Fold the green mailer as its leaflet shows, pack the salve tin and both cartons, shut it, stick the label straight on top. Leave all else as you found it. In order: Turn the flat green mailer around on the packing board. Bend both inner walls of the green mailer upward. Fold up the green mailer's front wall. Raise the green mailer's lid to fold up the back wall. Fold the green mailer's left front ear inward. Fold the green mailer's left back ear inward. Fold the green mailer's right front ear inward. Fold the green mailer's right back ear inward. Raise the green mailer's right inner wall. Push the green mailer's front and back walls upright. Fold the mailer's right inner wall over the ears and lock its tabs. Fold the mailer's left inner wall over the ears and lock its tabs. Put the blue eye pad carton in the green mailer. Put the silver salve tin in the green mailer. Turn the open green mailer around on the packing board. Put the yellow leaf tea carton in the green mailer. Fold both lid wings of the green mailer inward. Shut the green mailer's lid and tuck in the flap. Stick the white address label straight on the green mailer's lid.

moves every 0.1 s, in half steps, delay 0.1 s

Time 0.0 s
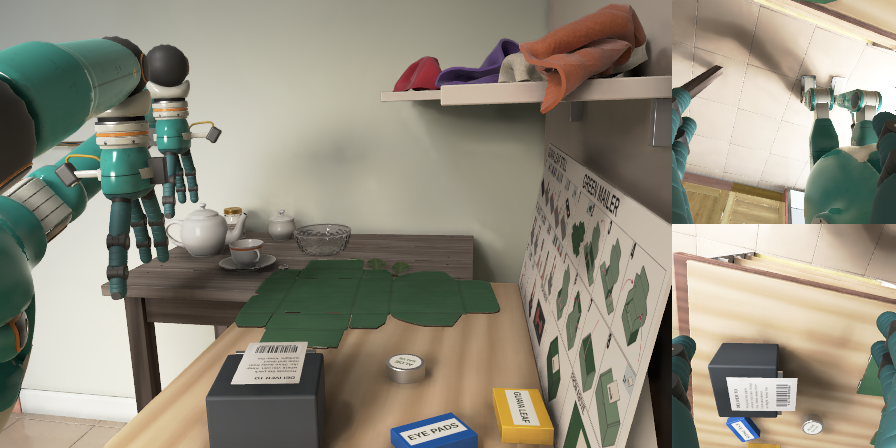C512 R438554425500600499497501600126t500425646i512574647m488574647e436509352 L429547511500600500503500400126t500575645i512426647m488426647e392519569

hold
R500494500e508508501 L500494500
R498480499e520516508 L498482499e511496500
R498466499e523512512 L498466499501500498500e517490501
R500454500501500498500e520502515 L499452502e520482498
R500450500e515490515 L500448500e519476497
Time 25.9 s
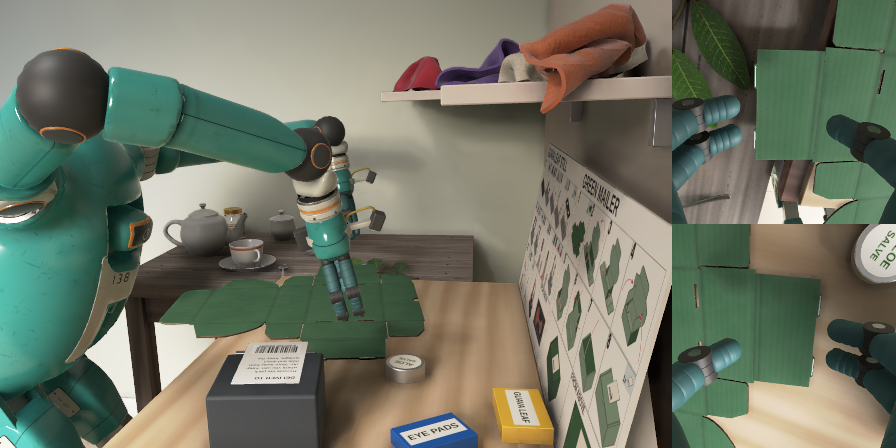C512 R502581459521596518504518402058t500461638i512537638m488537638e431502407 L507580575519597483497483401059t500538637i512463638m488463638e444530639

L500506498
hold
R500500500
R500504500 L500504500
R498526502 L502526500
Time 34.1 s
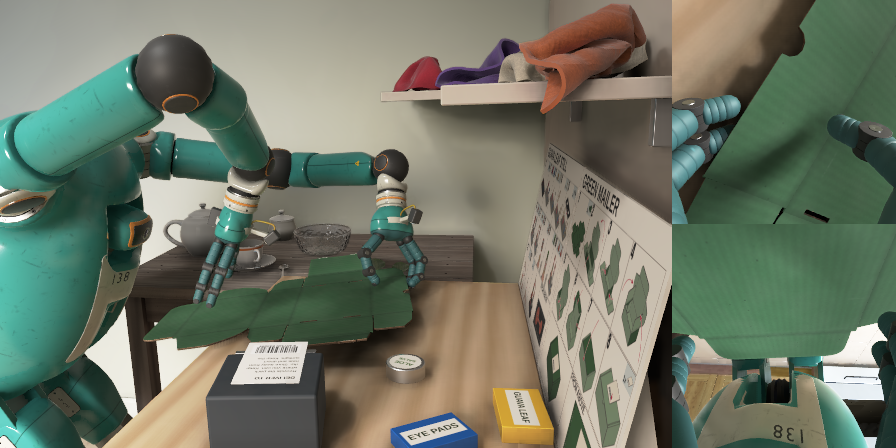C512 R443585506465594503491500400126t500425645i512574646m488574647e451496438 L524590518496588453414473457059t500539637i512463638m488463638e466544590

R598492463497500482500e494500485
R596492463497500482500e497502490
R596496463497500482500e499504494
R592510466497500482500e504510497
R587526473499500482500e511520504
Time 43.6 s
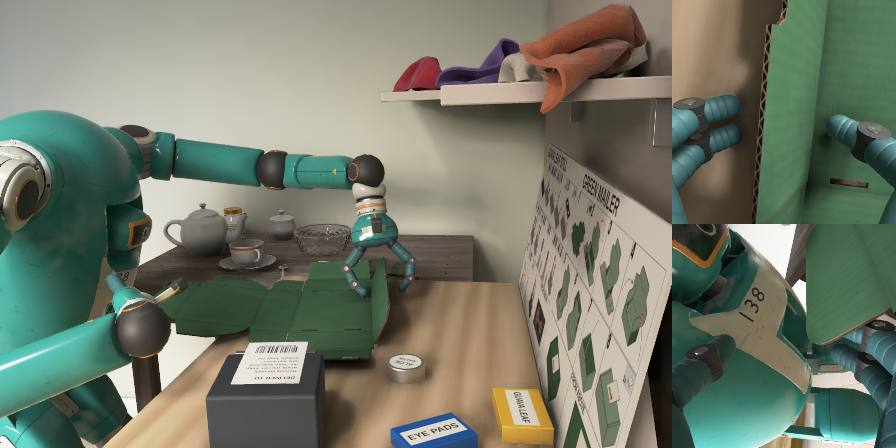C512 R412584489460513591546589507069t500456644i512543645m488542645e370585401 L519595520509593464401510501058t500538637i512463639m488463638e464545598

R532414495503488493500i500499500
R530424496508490458500 Lt500504502
R531434493510490434500
R537442492513490425500
R547450493513488423500
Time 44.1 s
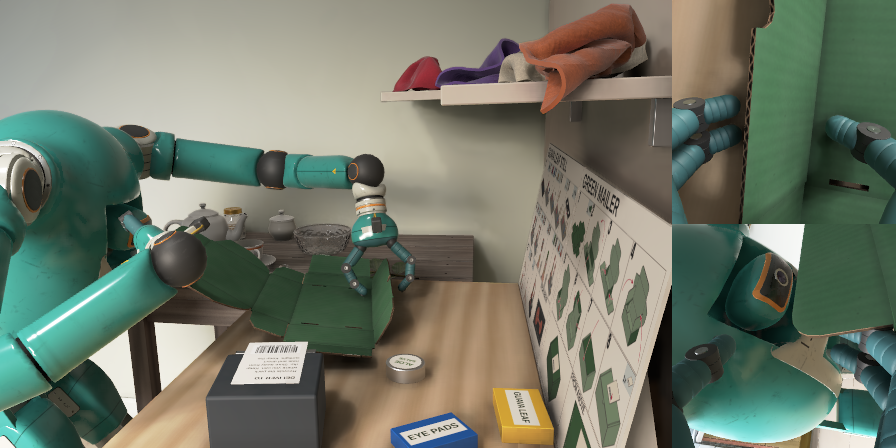C512 R420561488453517587556582515069t500456644i512542646m488542645e391581399 L519594520509593463401510501057t500537636i512463639m488463638e464545598

R558458493513488423500i500501499e577488517
R566464494511490426500e573482517
R576464497503500441500
R587462501494514458500i500503500
R596468504486524472500i500503500 Lt500506504
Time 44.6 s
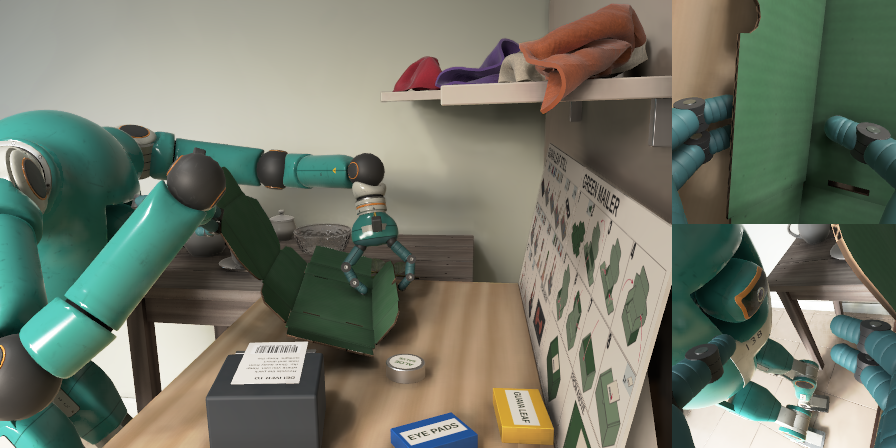C512 R435549486465538586592529525068t500456644i512541645m488542645e411576403 L519594520509593463401510501057t500537635i512463639m488463638e464545598

R600480505483528480500i500503500m500501500
R600506505482532485500 Lt500507504
R594534506482532485500i500502500
R568570508483532484500 Lt500507504
R540598508486528486500
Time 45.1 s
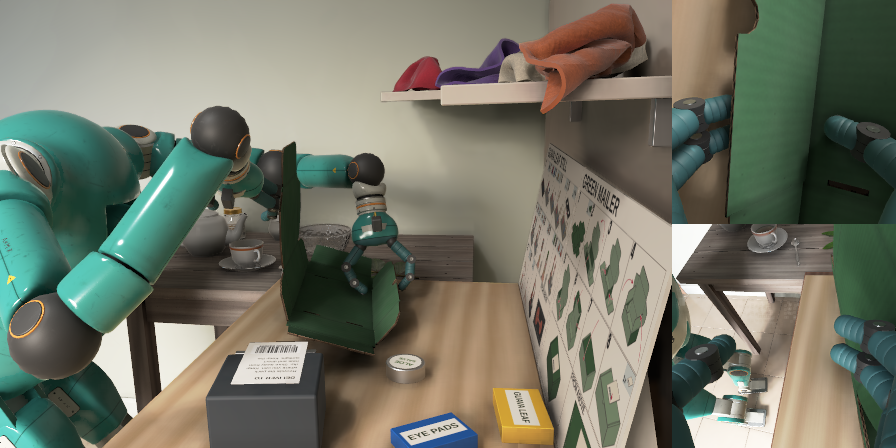C512 R462549488496556583599511497069t500456644i512543645m488542645e422566403 L519594520509593463401510501057t500537636i512463639m488463638e464545598

R522608509491518491500
R514608512
R509606519i500500501
R510598525i500499500 Lt500505502
R516576526m500502500
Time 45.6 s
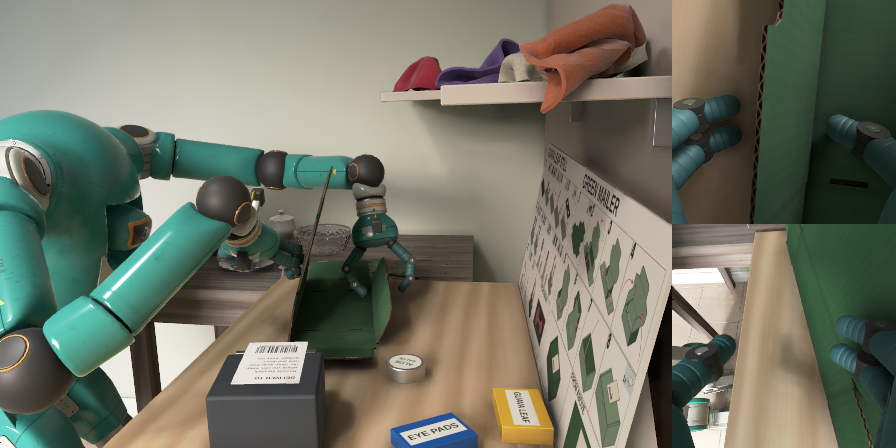C512 R468576491511561578599504483070t500456644i512544645m488542645e412577404 L519595520509593463401510501058t500538637i512463639m488463638e464545598

R522554523i500499500
R524534515m500503500
R525522504
R522516501m500505500
R518514499
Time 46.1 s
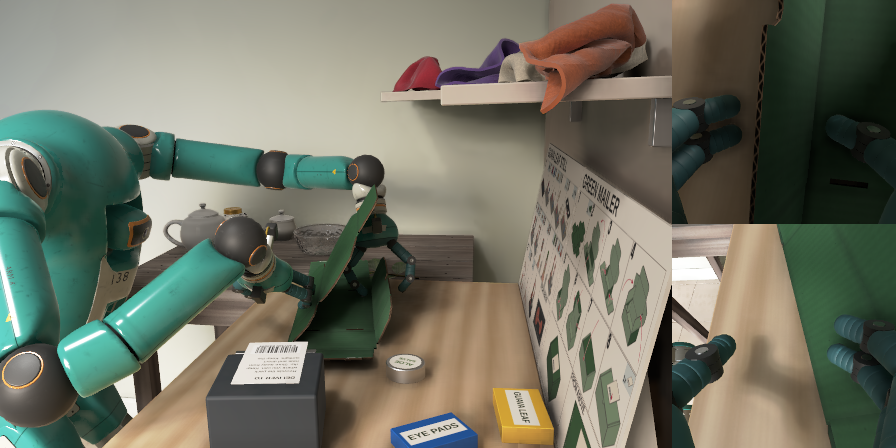C512 R473589495512561578598503483067t500456644i512543645m488539645e411583409 L519595520509592463401510501058t500538636i512463639m488463638e464546598

R503510493m500510501
R483506482m500512501
R460502463m500513501 Lt500506502
R442498448m500512500
R438500438
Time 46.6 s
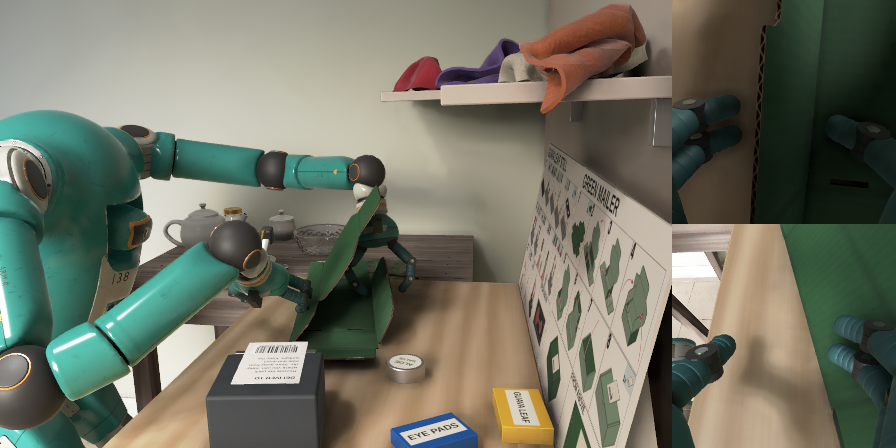C512 R469590492512562578599502483070t500456644i512543645m488543646e407583406 L519595521509592463400510501058t500537636i512463639m488463638e464546598

R445506431
R460506423m500501499e425486473
R475500415m500496500e438484477
R490490406m500494500e454478479
R506482404m500494500
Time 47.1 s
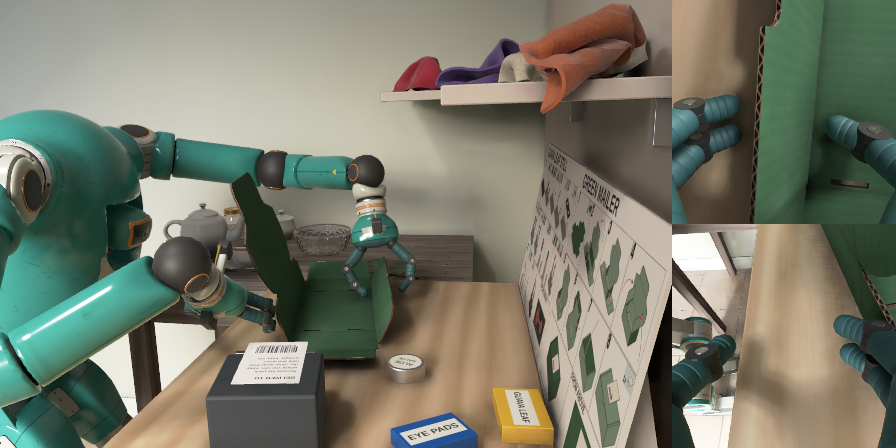C512 R457590474511561578599503483073t500456644i512543645m488550645e386579397 L519595521510593463401511501058t500538636i512463639m488463638e464545598

R543478425
R579482450
R600484469
R605486482498502502500
R593484498498514516500 Lt500505503
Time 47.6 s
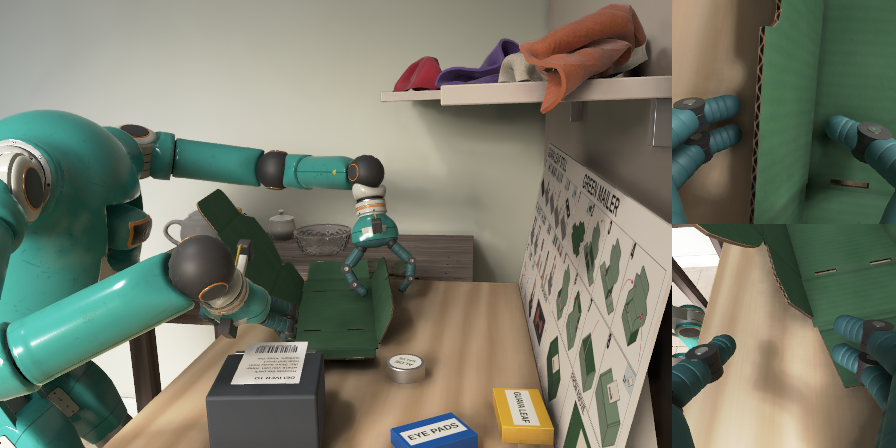C512 R471585454511561579599504484070t500456644i512543645m488543645e395573395 L519595521510593463401511501058t500538636i512463639m488463638e464545598

R578482511499526533500
R571480518498534543500
R572480522499538547500
R572480522499540549500
R570482520498540551500
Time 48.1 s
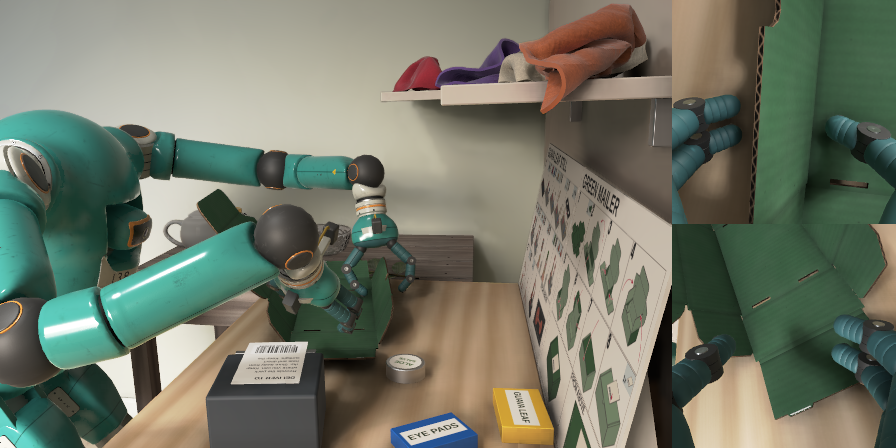C512 R492580456510565575586532461070t500456644i512543645m488543645e417565400 L519595521510593464401511501058t500537636i512463639m488463638e464545598

R563484519497540551500
R559486517499540549500
R554490512499540549500
R548492509499536547500
R527496506498522529500
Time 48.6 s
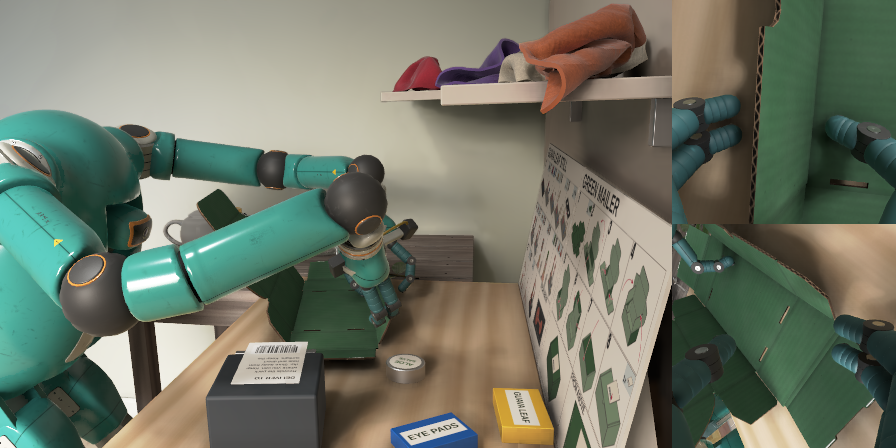C512 R509575461505570572543563436070t500456644i512543645m488543645e435555410 L519595521510593464401510501058t500537636i512463639m488463638e464545598

R510500502
R502502500500502500500
hold
R504504501500500500500
R524518511
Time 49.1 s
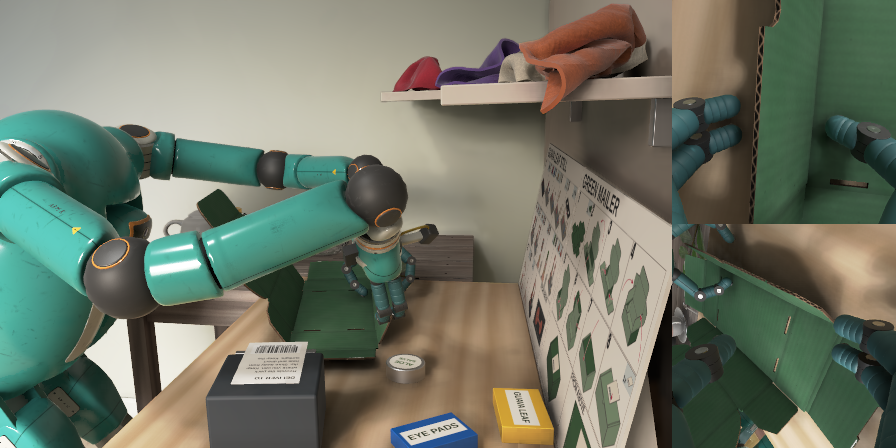C512 R513575461503571571528567431070t500456644i512543645m488543645e439553413 L519595521510593464401511501058t500537636i512463639m488463638e464545598

R540532524
R537538545500498500500
R521532562
R482516557
R446498546500498500500e468536474
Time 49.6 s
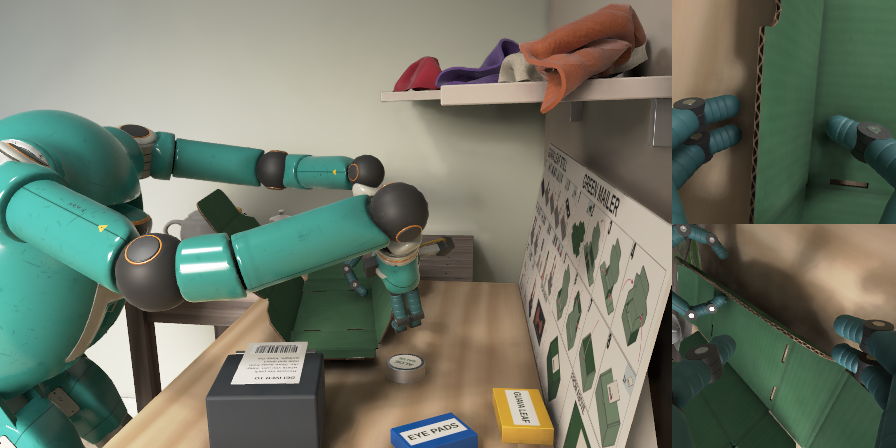C512 R519582471502571571529567432070t500456644i512543645m488543645e445554421 L519595521509593463401510501058t500537636i512463639m488463638e464545598

R429494541e461538467
R428498549
R440504561
R458510571m500498500
R486514571
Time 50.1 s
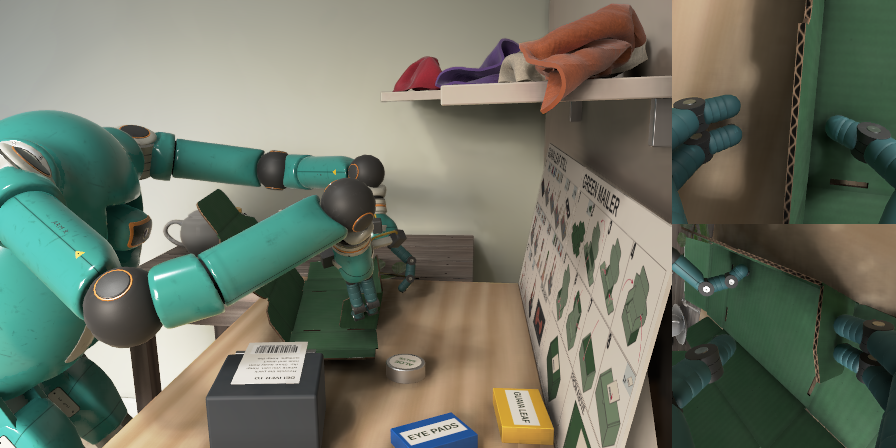C512 R504581483502571570529567432070t500456644i512543645m488544645e437563415 L519595521509593464401510501058t500537636i512463639m488463638e464546598

R511514561i500497500
R515508532501502504500i500497500
R506500499501508508500
R484492464500514514500i500498500
R467484442500516516500
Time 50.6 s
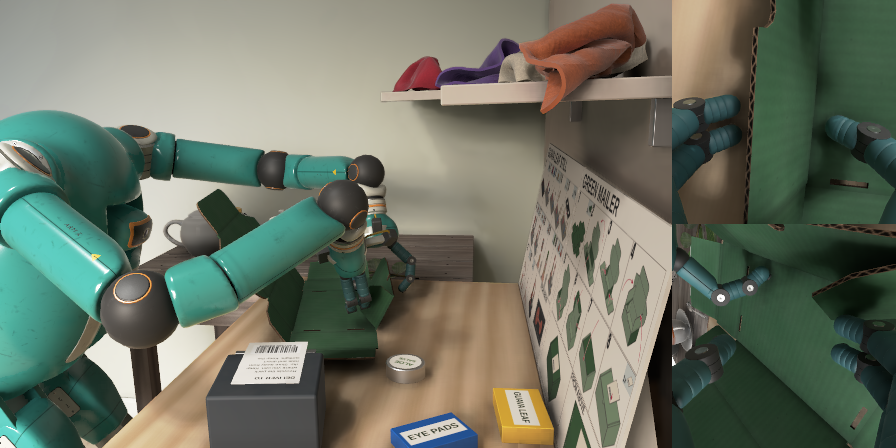C512 R502583496502571571526568431069t500456644i512543645m488543645e439565420 L519595521509593463401510501058t500537636i512463639m488463638e464545598

R460482433500516516500
R457486430501516518500i500501500
R455492430501516518500
R453498432501516518500
R450502437501518518500
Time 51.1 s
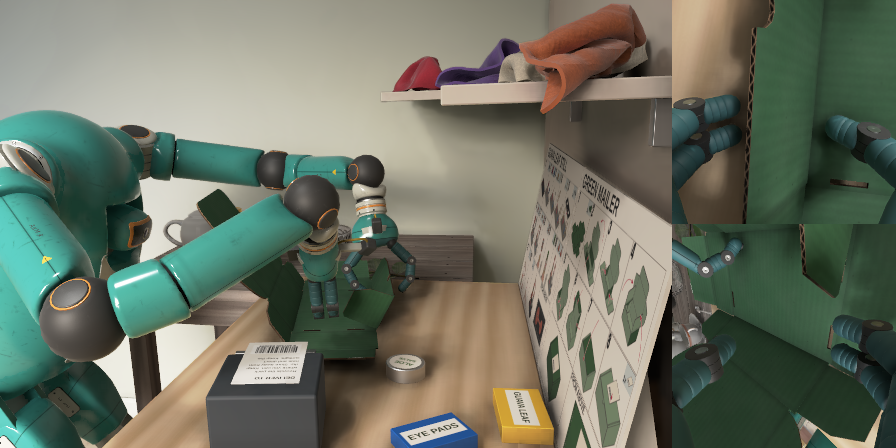C512 R491580478502571571503570429069t500456644i512542645m488543645e427562405 L519595521509593463401510501058t500537636i512463639m488463638e464546598

R445504443501518518500
R436510465501516518500
R430516490501516518500e435500469
R438520515501516518500
R458518533501516518500
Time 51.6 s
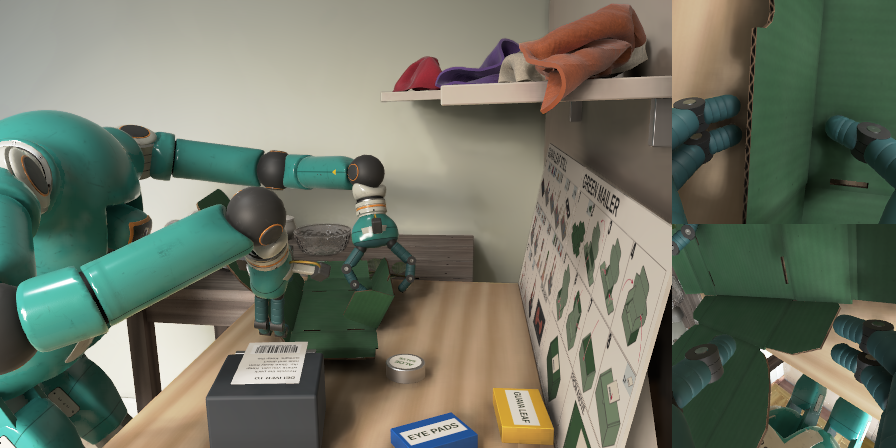C512 R474581467502571571480569431069t500456644i512543645m488543645e409560393 L519595521509593463401510501058t500537636i512463639m488463638e464545598

R503506544502510512500
R546494550501504506500
R570486546501502504500
R577486543
R572492552
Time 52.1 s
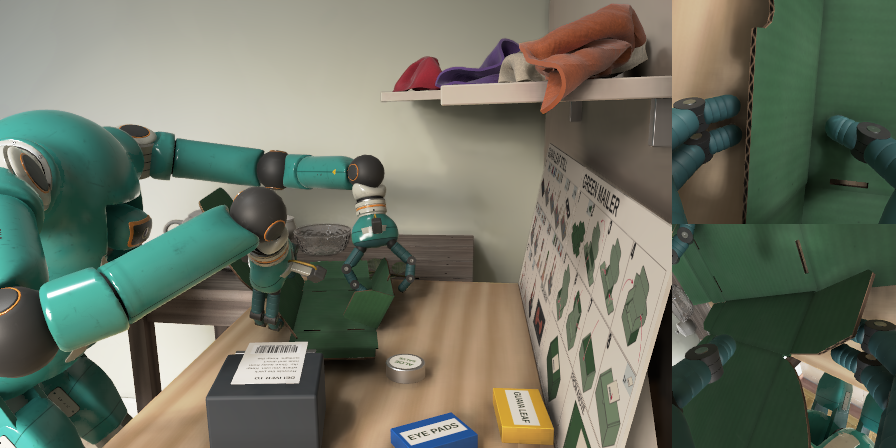C512 R475582477501571571468567433070t500456644i512544645m488543645e416562398 L519595521510593464401511501058t500537636i512463639m488463638e464545598

R560502562i500498500
R532510568
R506516568
R493516548
R496510517
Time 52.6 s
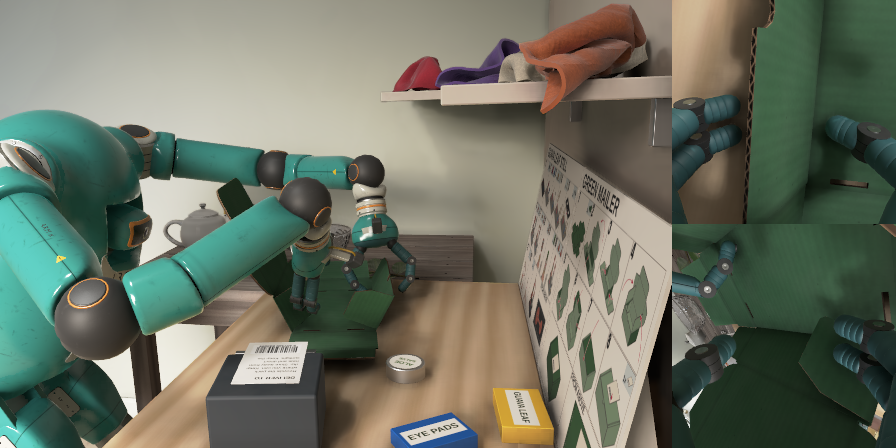C512 R488582494501571571467567433070t500456644i512543645m488544645e432564410 L519595521509593464401510501058t500538636i512463639m488463638e464545598

R519502477
R541494449
R542490443
R533492453498500500500t500496501i500504501m500505501
R517498467490496498500t500487501i500513501m500513501
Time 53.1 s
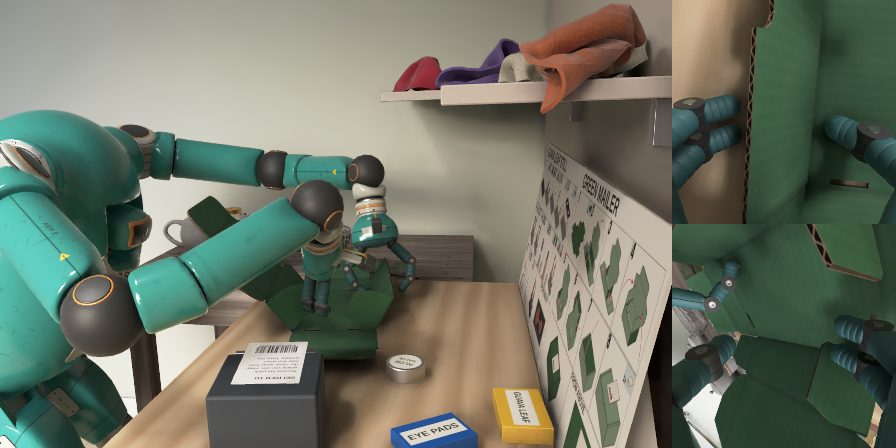C512 R494582489501571571468567434069t500456644i512543645m488542645e432563410 L519595521510593463401510501058t500537636i512463639m488463638e464545598

R505504479479492497500t500486501i500514501m500515501
R498510486467488497500
R497516492455484495500t500495500i500505500
R498520498448482494500
R501524504447482494500
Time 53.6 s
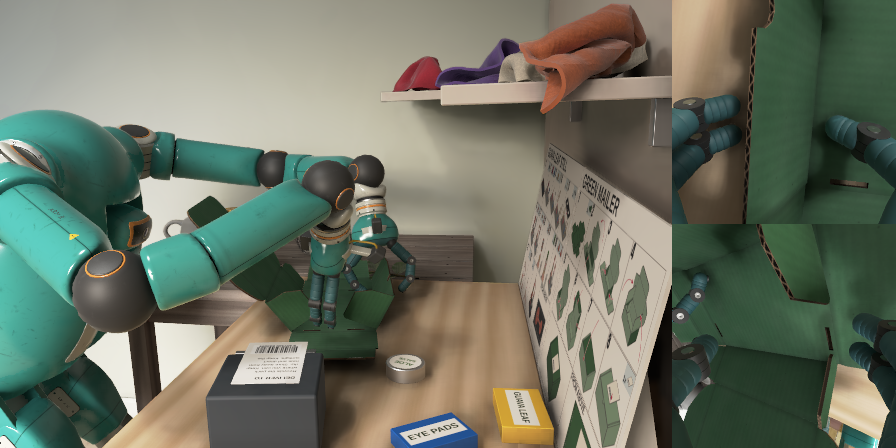C512 R495583482499583556474554420097t500442645i512557647m488557647e437555412 L519595521510593464401510501058t500537636i512463639m488463638e464545598

R501526510447480494500
R500524512448480494500
R499522510455484495500
R501520508463488495500e530474540
R503518506477492497500e517478522
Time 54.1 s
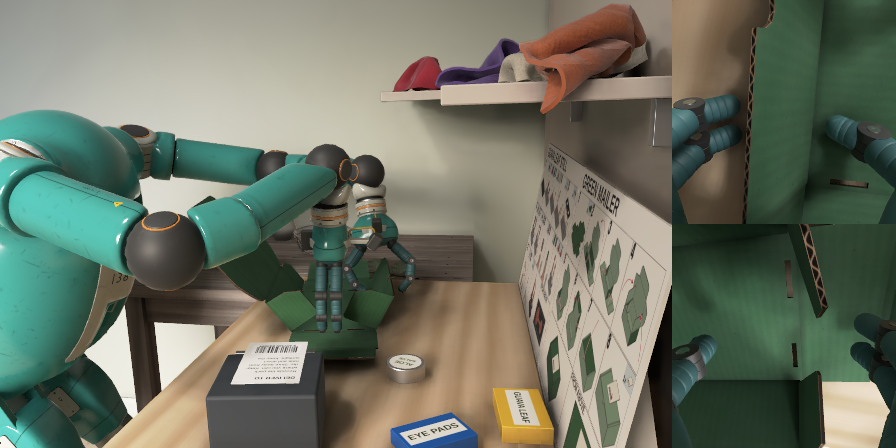C512 R495590483499600507494506400099t500441645i512558647m488558646e449548424 L519595521509593463401510501058t500537636i512463639m488463638e464545598

R502516502
R500520500
R500524500
R502524500
R502522500
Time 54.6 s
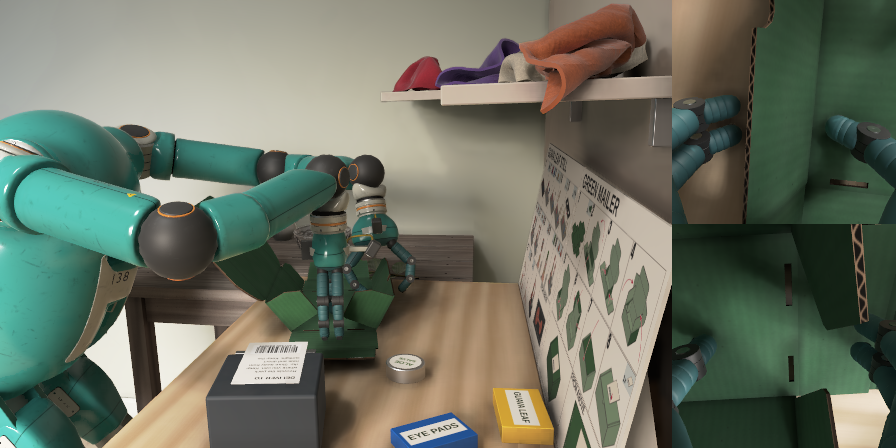C512 R495595483500600496498496400099t500441645i512558647m488558646e451546427 L519595521509593464401510501058t500537636i512463639m488463638e464545598

R502522498
hold
Rt500499501
hold
L500516502
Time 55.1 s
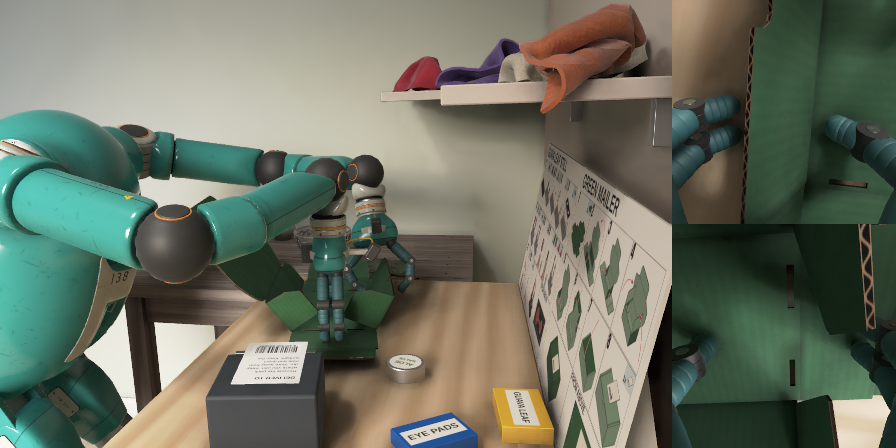C512 R495596483501600499498499400099t500441645i512558646m488558646e450547426 L519595521510593463401511501057t500537636i512463639m488463638e464545598

L501496504
R502522500m500500501 L503472506t500507503
L503442508498496500500t500504501
L500424514495490505500t500498499
R502524498 L492426529492478515500
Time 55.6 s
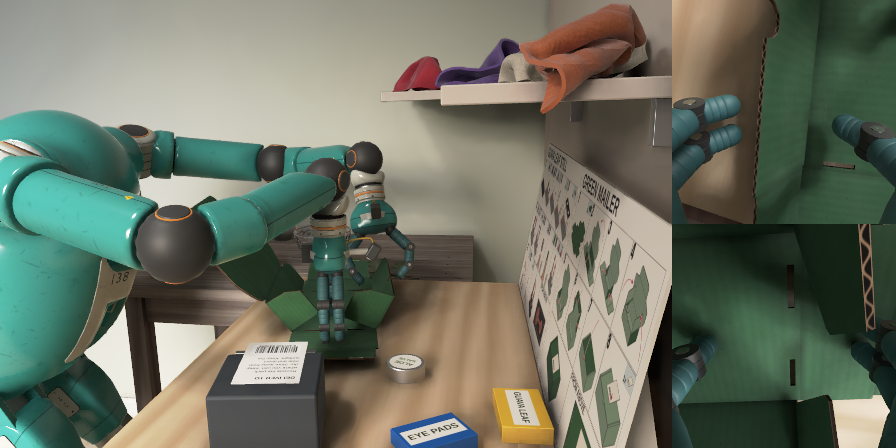C512 R495596484500600499498499400099t500442645i512558646m488558647e450547426 L519586522510592463401510499063t500543639i512463639m488463638e464542599

L482434543488466526500t500497499
L472452559484460531500
L466470568482458531500
Rt500498501 L463482566482458531500
L468486557482460531500i500499500
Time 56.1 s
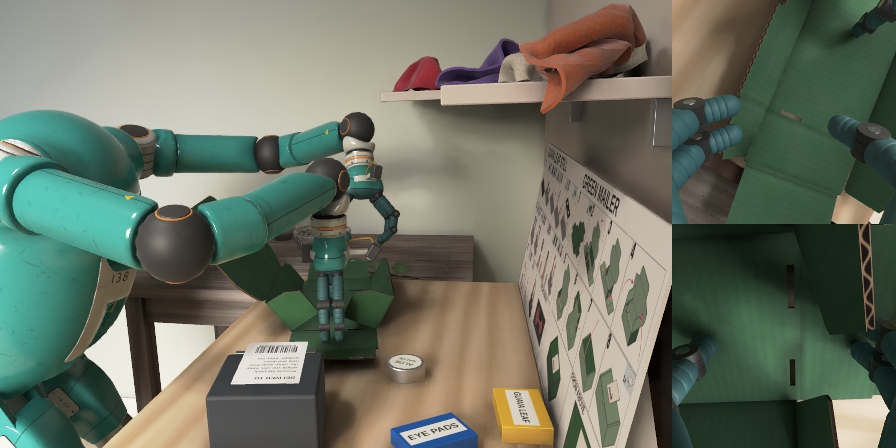C512 R495596484500600499498499400099t500441645i512558646m488558647e450547426 L511572536502588453407484466059t500539637i512463639m488463638e460538614

L475490546484460531500
L483494535486462530500
Rt500498500 L493498519491476520500
hold
hold
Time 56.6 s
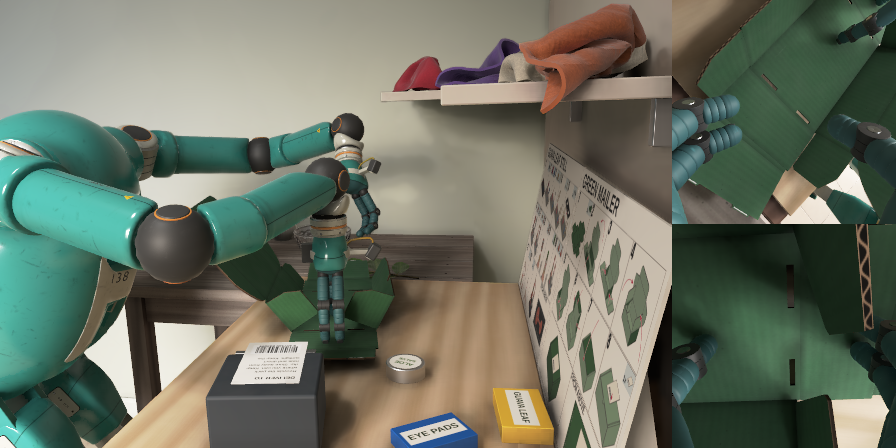C512 R495596483500600499498499400099t500441646i512558646m488558647e450547426 L505569546499582443427460444060t500539637i512462639m488463638e452539628

L504502499
Rm500501500
Rt500498500
L504504499
Rt500497500 L506504499
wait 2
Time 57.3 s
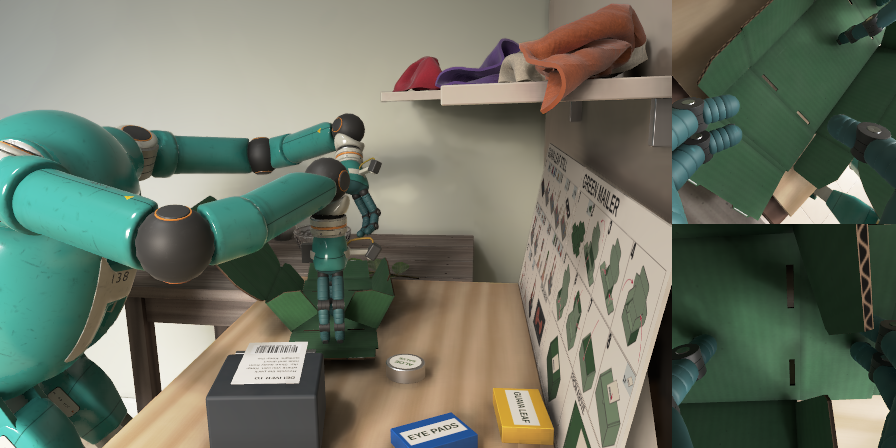C512 R495596483500600499498499400099t500441646i512558646m488558647e450547426 L506569546498582443427460444060t500539637i512462639m488463638e452539628

Rm500501500
hold
Lt500501501i500498501m500498501
Rt500497499 Lt500510506i500490506m500490506
Lt500523509i500482508m500482508
Lt500530507i500474507m500474507
Rt500497500 Lt500524502i500477503m500477503
Li500486501
Lt500506499i500491499m500491499
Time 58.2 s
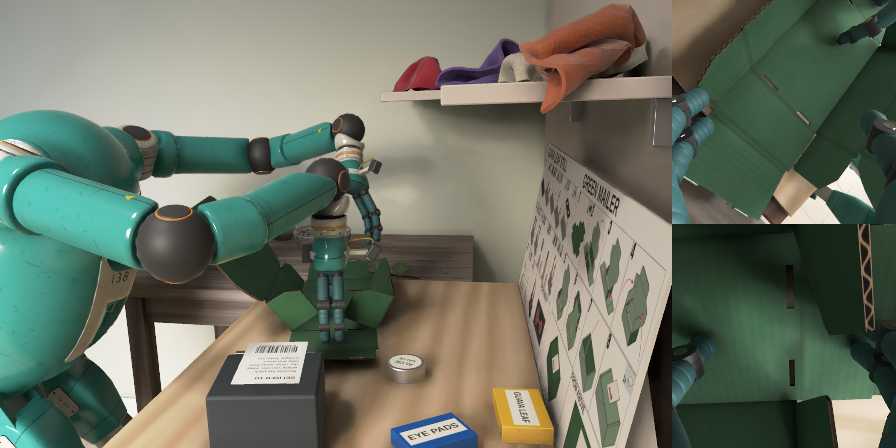C512 R495596483500600498498498400099t500441645i512558646m488558646e450547426 L506569546499582443427460444117t500569646i512435647m488435647e453539628

Rt500497501
Lm500497500
Rm500502500
L509504503499496504500t500490500i500509500m500510500
L515504506495490509500t500487500i500512500m500513500
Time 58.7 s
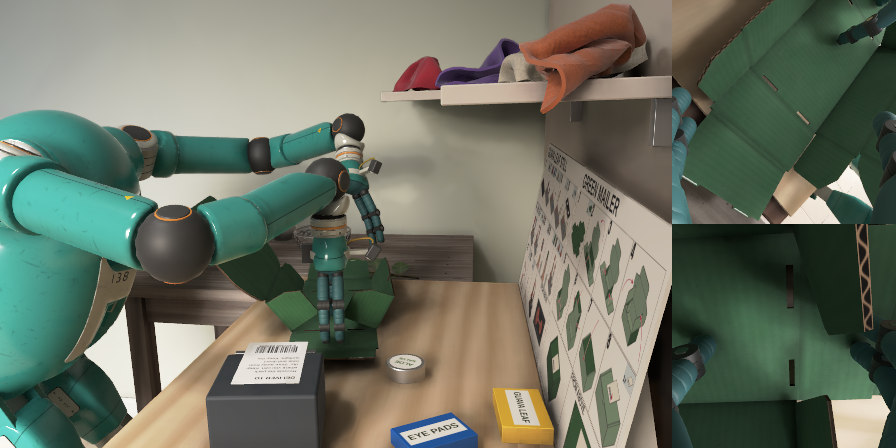C512 R495596483500600499499499400099t500441645i512558646m488558646e450547426 L506569546499582443427460444126t500575645i512426647m488426646e453539628

L519506507492486513500t500488500i500511500m500511500
L524508509492484513500t500492500i500511500m500511500
L526510512494484513500t500494500i500511500m500512500
L526510512494484513500t500494500i500511500m500511500
L526510512492484513500t500494500i500511500m500511500
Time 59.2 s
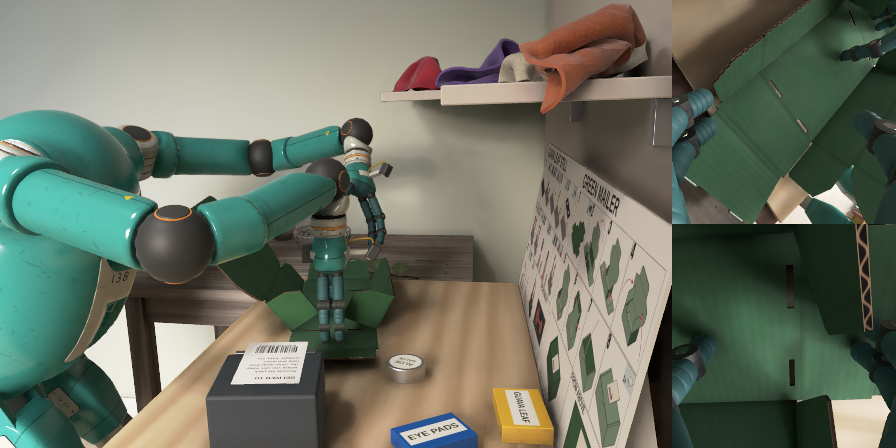C512 R495596483500600499499499400099t500441646i512558646m488558646e450547426 L510570548497578438440449439098t500559646i512444647m488445647e453541627

L526510512492484513500t500493500i500510500m500505500
L524508513494484515500t500493500i500504500m500505500
Rm500502501 L522508511494484515500t500492500i500504500m500504500
L522506509494484513500t500501500m500502500
L519506507494484513500t500489500i500513499m500511499
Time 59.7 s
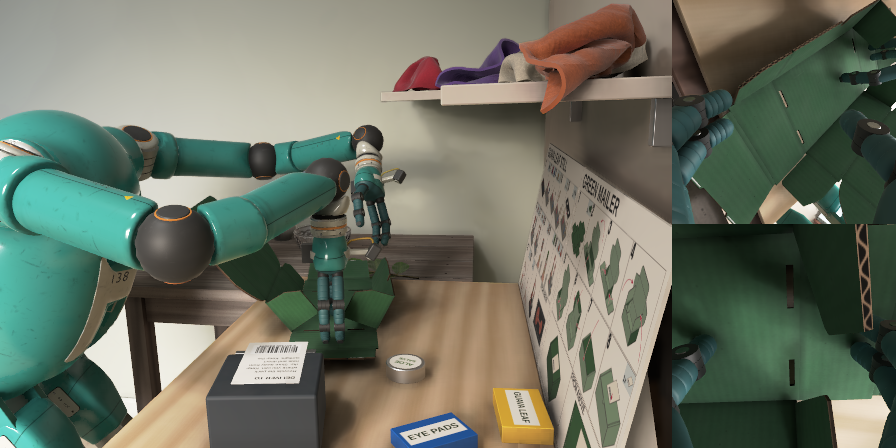C512 R495596483500600499499499400099t500441646i512558646m488558646e450547426 L516572551497574432457438434077t500549646i512455647m488455647e453543626

L515504506494488511500t500497500i500501500m500501500
L509504503497494505500t500496499
L504502499
hold
hold
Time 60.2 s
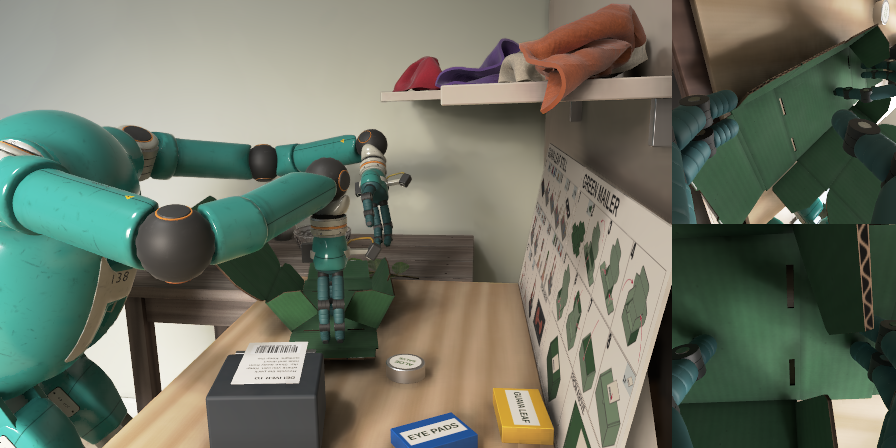C512 R495596483500600498499498400099t500441646i512558646m488558647e450547426 L519572552498571429467433434069t500544645i512458647m488458647e454544625

Rm500503500 L523522489
L537542474
Rm500503499 L527544451
L505532437
L469512444
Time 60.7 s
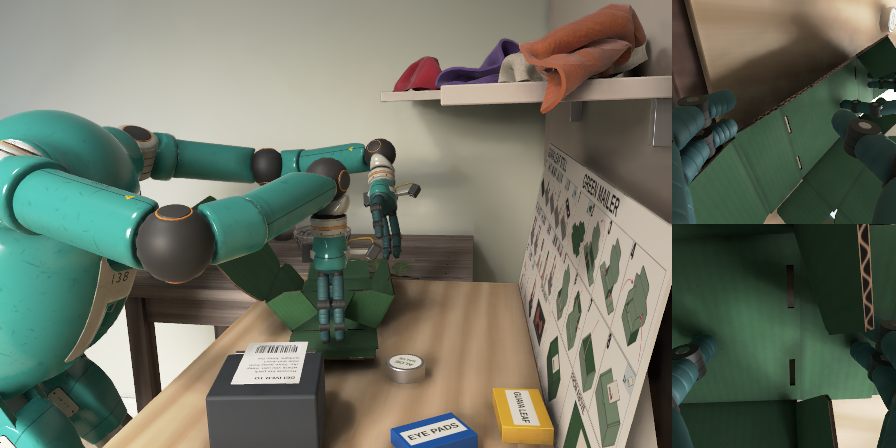C512 R495596484500600499499499400099t500441646i512558646m488558647e450547426 L523578546498571429467433434069t500544645i512458647m488457647e457546618

L438496461
L426492463
Rm500502500 L428496452e484498529
L444504438m500502500
L461508431
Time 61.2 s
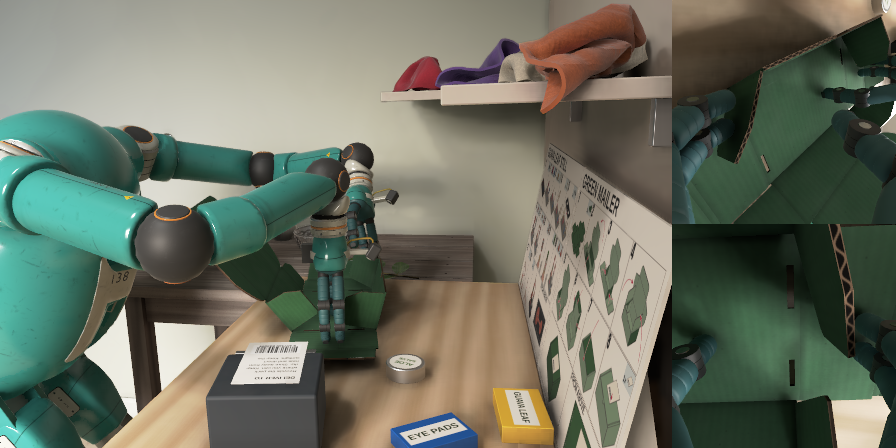C512 R495596483500600499499499400100t500441646i512558646m488559646e450547426 L508579533498571430467433433070t500544645i512458647m488455647e454548624

L490514431
Rt500496499 L514516443
Rm500501500 L515510476499496506500i500503500
L500500510500490510500
Rt500497500 L482490543500486512500
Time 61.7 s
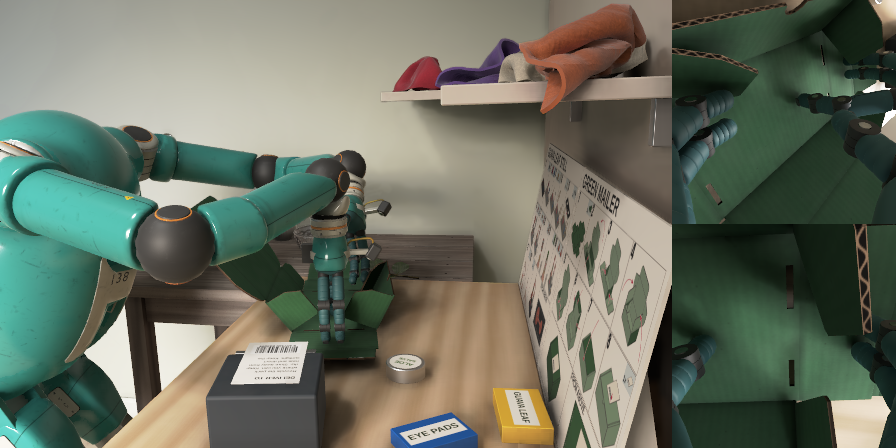C512 R495596483500600499499499400100t500441645i512558646m488558646e450547426 L504581518498571430468433433070t500544645i512456647m488457647e457549616

L469484561500484516500
L462484568501484518500
Ri500500501 L460488571501484518500i500499500
Rt500497501 L460494571501484518500
Rm500501501 L458500569501484518500
